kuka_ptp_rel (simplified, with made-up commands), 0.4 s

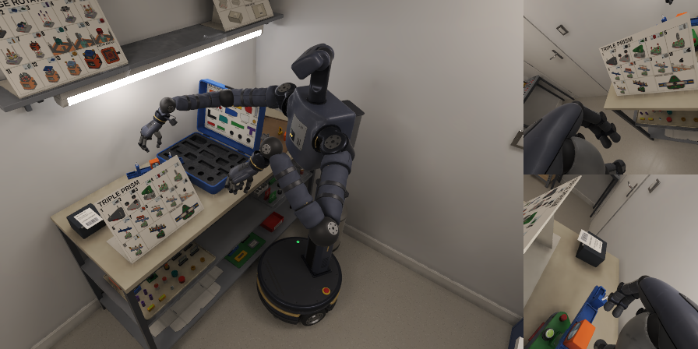R joints 69 46 -58 69 64 -62 2, 703 -355 266, 4 -7 -100, 97 24 2, 38, tips 15 22 124, 24 75 125, 6 74 124, -10 40 65, -21 39 59. L joints 58 53 -31 133 69 -101 41, 438 201 388, -1 0 -100, -94 34 1, 21, tips 15 -29 125, 24 -65 125, 7 -65 125, -10 -41 66, -21 -39 60. Torso joints 843. Base. Camera 695 1046 1192, -29 -71 -64, -93 35 2

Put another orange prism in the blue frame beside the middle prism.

R: PTP_REL {A1 3.05, A2 2.78, A3 1.14, A4 8.11, A5 1.51, A6 -6.97, A7 -0.63}
R: GRIP(45.6)
R: SET_thumb({thumb_x -1.2, thumb_y -18.2, thumb_z 3.1})
R: SET_index({index_x 1.0, index_y 7.5, index_z 1.1})
R: SET_middle({middle_x 1.0, middle_y 8.8, middle_z 2.5})
R: SET_ring({ring_x 0.0, ring_y 0.7, ring_z 3.1})
R: SET_little({little_x 0.0, little_y -1.0, little_z 2.0})
L: PTP_REL {A1 -0.01, A2 0.03, A3 0.04, A4 0.06, A5 0.03, A6 0.00, A7 0.03}
L: GRIP(21.5)
